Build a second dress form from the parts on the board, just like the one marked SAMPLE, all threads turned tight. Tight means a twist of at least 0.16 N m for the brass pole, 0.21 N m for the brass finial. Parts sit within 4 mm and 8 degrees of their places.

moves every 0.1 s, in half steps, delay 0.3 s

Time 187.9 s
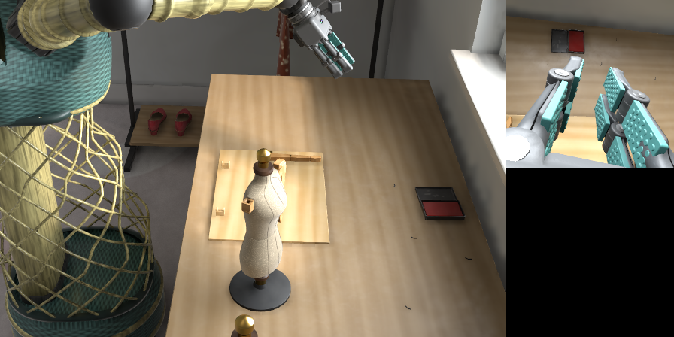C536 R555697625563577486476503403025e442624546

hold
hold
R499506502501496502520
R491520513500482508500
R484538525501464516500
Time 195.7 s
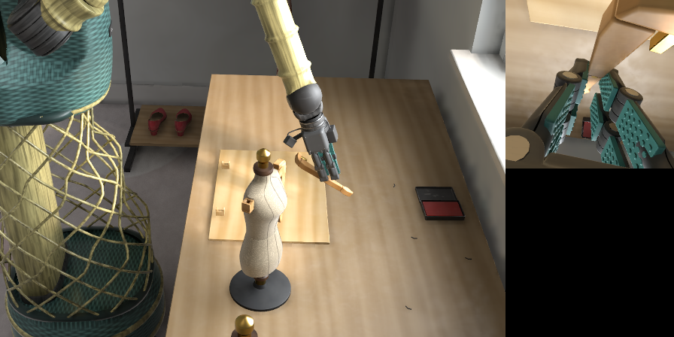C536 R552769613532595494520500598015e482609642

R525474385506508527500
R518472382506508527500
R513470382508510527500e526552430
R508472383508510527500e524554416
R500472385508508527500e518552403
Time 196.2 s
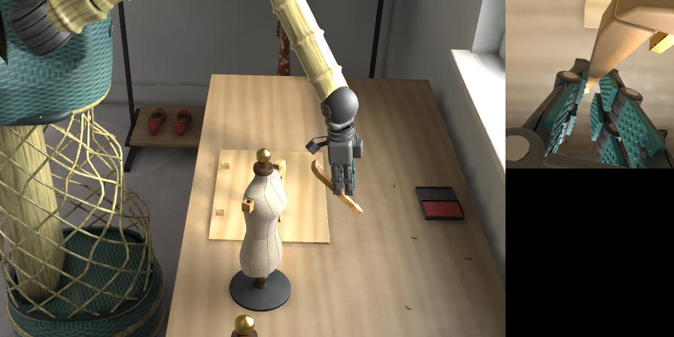C536 R559762586510600498526500596015e490624652

R489472384510508526500e509550395
R477470384512510526500e504552391
R461470388512510526500
R445472397512508526500
R428474409511508524500
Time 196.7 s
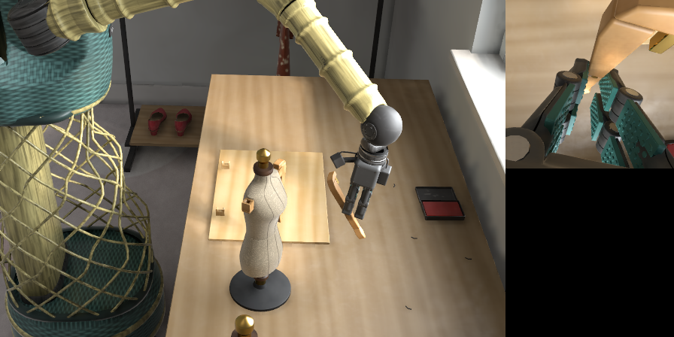C536 R560753554483598506535500594015e496640628

R413476421511506522500
R401478437510506520500e482492453
R393480448509506516500e485482469
R389482455509504516500e482474474
R386482458509504516500e483474476
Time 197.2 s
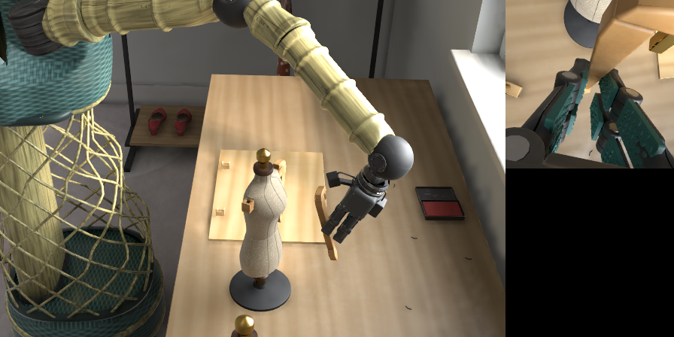C536 R544744527462591518542500591015e493648603

R383484457507504517500e483476476
R391488467506504515500e486478479
R407496494508504512500e493482498
R431506522505502509500e501480516
R466512541502500506500e506482529
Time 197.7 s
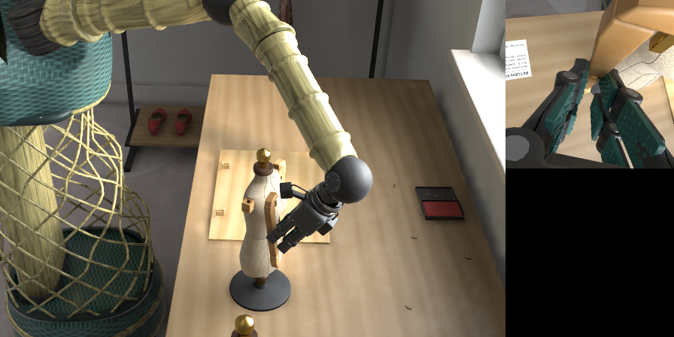C536 R513739514450582527547500588015e489642595

R491512542e508488529
R501510525
R498506509
hold
hold
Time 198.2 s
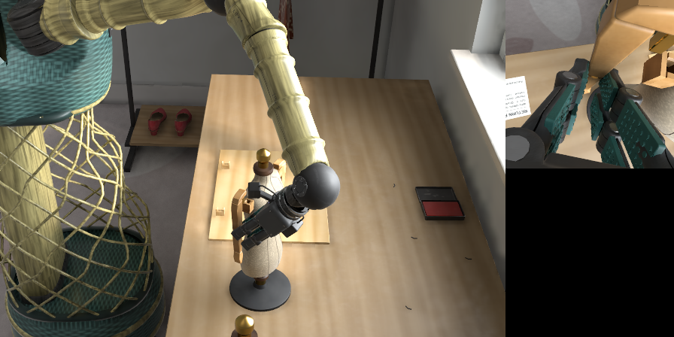C536 R498739518445578531549500587015e489638599

hold
R501500502
R501500502
R501502504
hold
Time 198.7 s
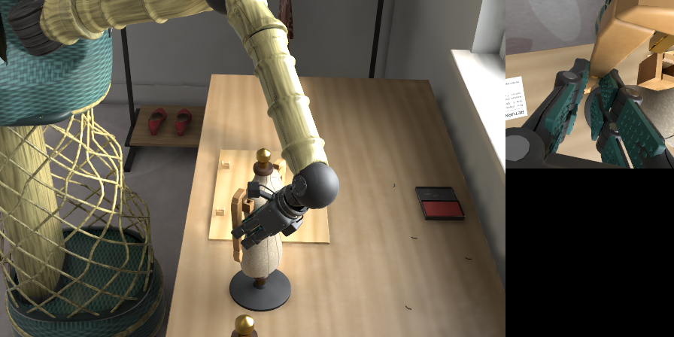C536 R498740519445578531549500587015e489638599

R501500502
hold
hold
R501500504
R504502507499498502500
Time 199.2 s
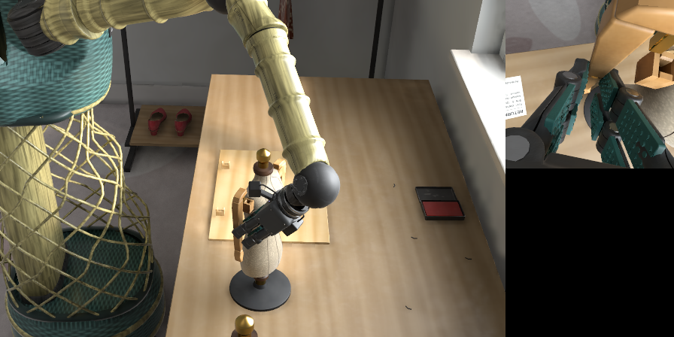C536 R499740519445578531549500587015e489638599

R507502510497498503500
R507502510495498504500
R505502509
R505504509497500503500
R504508505496500501500
R503510503
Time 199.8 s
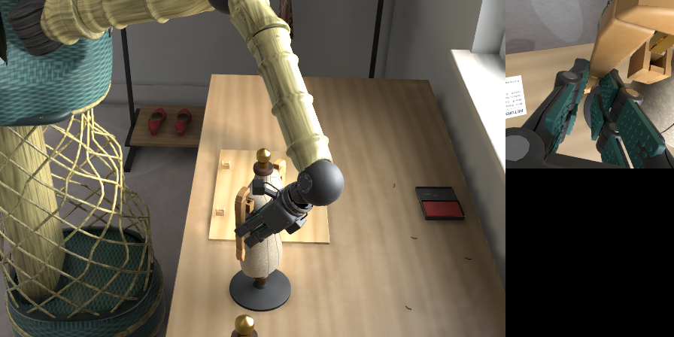C536 R500740521443577529548503588015e490639602

R501510504
R499510502
R498512501
R500512500
R499514502
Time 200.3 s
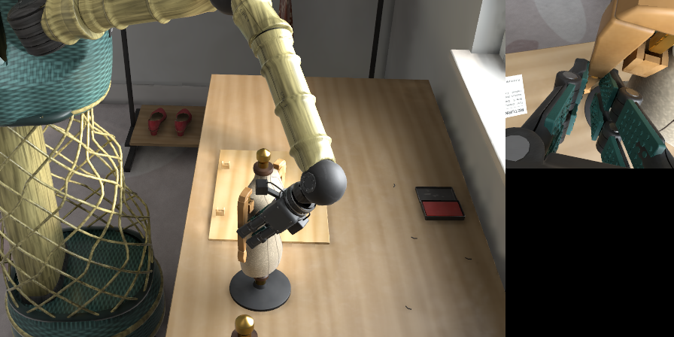C536 R501742522442577527548505588015e491640604

R499512502
R499510502
R498512501
R500512500
R501512502
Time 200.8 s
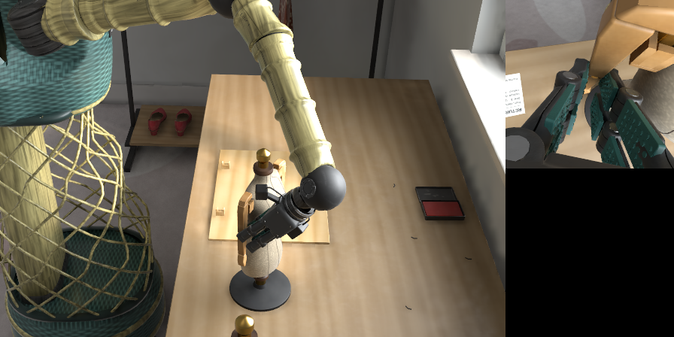C536 R501745522442577527548505588015e491642603

R499508502
hold
hold
R500502500500500500500
hold
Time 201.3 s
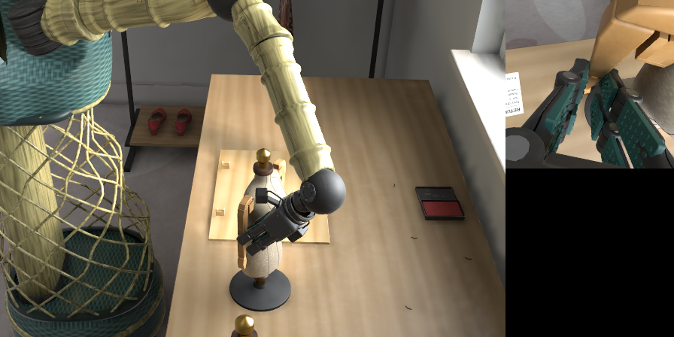C536 R501747522442577527548504588015e492643602

hold
hold
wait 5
R500502500500500500510
hold
hold
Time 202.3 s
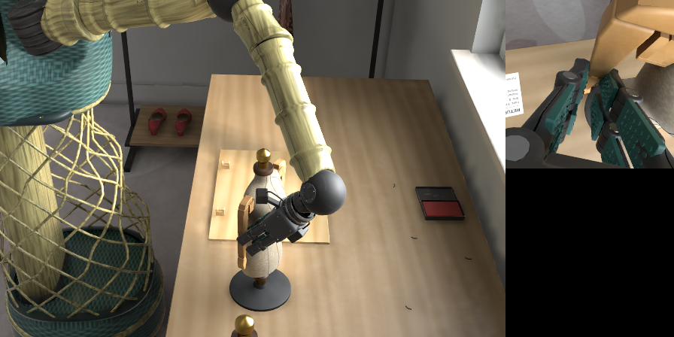C536 R501747521442577528548504588015e492643602

R499500502
hold
hold
hold
hold
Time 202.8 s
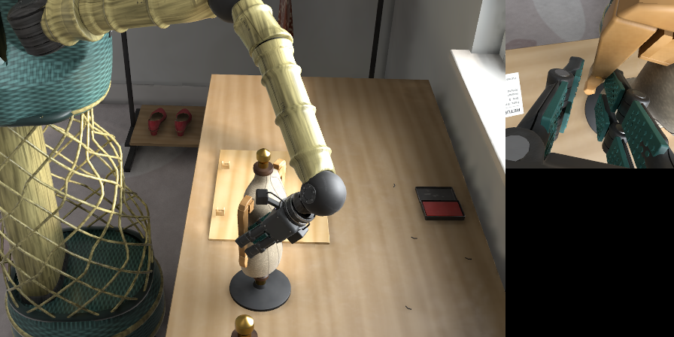C536 R501747521442577528548504588025e491644601

hold
hold
R498500501498500499500
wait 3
R510490497
R521476492
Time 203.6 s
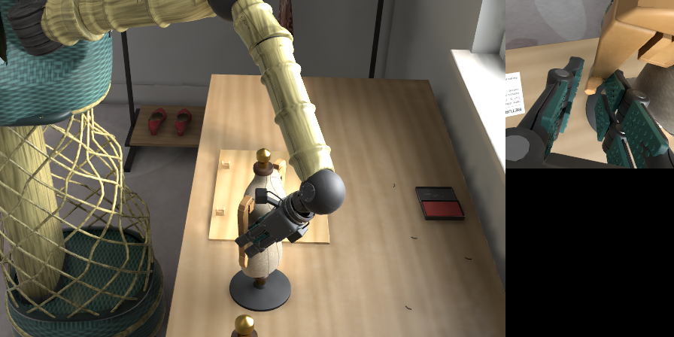C536 R501747521443577527548505588025e492643602

R528466488
R528460483
R522454469498500499500
R513450452496500495500e485484475
R507446446492500486500e479464479
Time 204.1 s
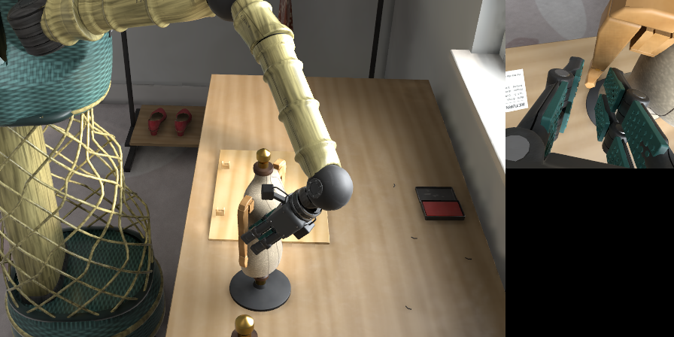C536 R505742520442577527548505588025e491642600

R506444450487498477500e475442486
R503450462487498477500e478444496
R502464477491498484500
R503484489495500491500
R501498496
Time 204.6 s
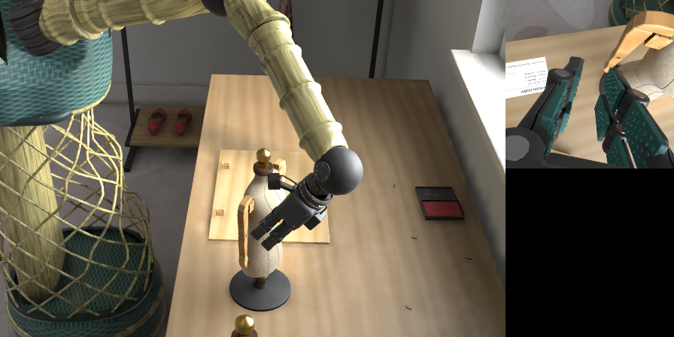C536 R509729507450584522548505588025e486635595

hold
hold
hold
hold
hold
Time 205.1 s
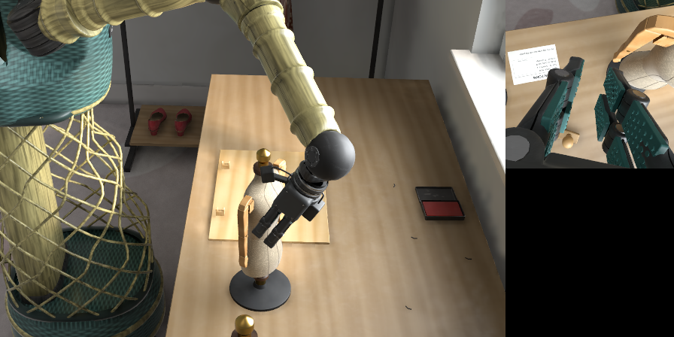C536 R510724503457589518548505588025e484630594

R501502502
hold
hold
hold
hold
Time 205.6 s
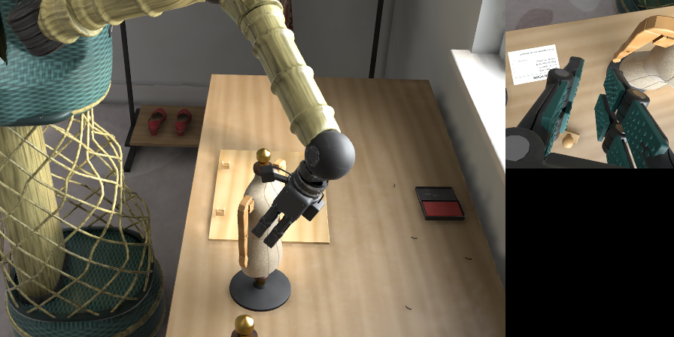C536 R510724504457589518548505588025e484630595

R498500501500500500540
R499500502500500500540
R499500502500500500540
R499500502500500500537
hold
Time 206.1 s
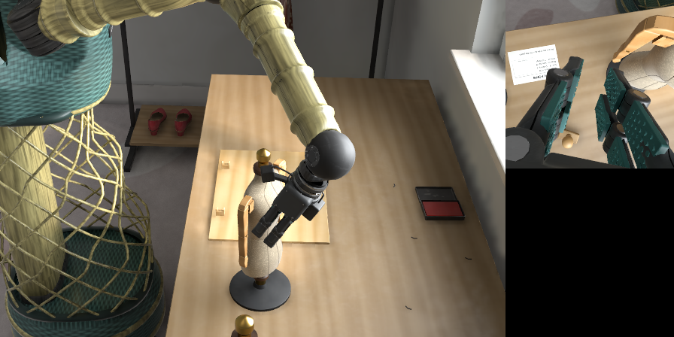C536 R510724504457589518548505588033e484630595

hold
hold
hold
hold
hold
